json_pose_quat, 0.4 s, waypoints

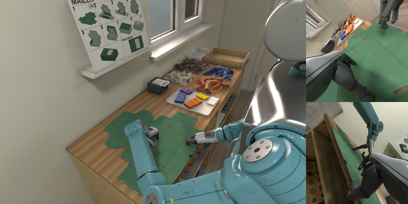R 320 -52 11, 45 0 -89, 76 53 38, 26, tips 16 19 107, 16 75 107, 6 43 74. L 492 46 15, 1 -1 -100, -17 99 -1, 65, tips 16 8 124, 15 -99 126, 6 -44 74. Base. Camera 130 499 686, 49 -65 -58, -82 -57 -6
{"right": {"position": [0.320, -0.052, 0.011], "rotation": [0.203, 0.471, 0.851, 0.110], "gripper": 0.026, "thumb": [0.016, 0.019, 0.107], "index": [0.016, 0.075, 0.107], "middle": [0.006, 0.043, 0.074]}, "left": {"position": [0.492, 0.046, 0.015], "rotation": [0.004, -0.083, 0.997, -0.003], "gripper": 0.065, "thumb": [0.016, 0.008, 0.124], "index": [0.015, -0.099, 0.126], "middle": [0.006, -0.044, 0.074]}, "base": [0.000, 0.000, 0.000]}

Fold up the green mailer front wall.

{"right": {"position": [0.330, -0.052, -0.011], "rotation": [0.204, 0.465, 0.854, 0.110], "thumb": [0.017, 0.018, 0.107], "index": [0.016, 0.076, 0.108]}, "left": {"position": [0.491, 0.047, -0.001], "rotation": [0.002, -0.083, 0.997, 0.000], "thumb": [0.015, 0.007, 0.124], "index": [0.015, -0.102, 0.125]}}
